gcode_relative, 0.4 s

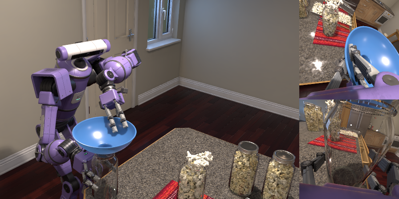R 709 -417 104, 97 5 -23, 5 -100 -1, 112. L 692 -309 303, 68 -33 -66, 11 -84 53, 11. Camera 1529 -1290 1005, -53 75 -40, 81 59 5

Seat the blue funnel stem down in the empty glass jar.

T1 G91 G1 X0.0 Y0.0 Z0.0 A0.0 B0.0 C0.0 S103.9
T2 G91 G1 X0.0 Y-0.1 Z-10.2 A0.0 B0.0 C0.0 S0.4
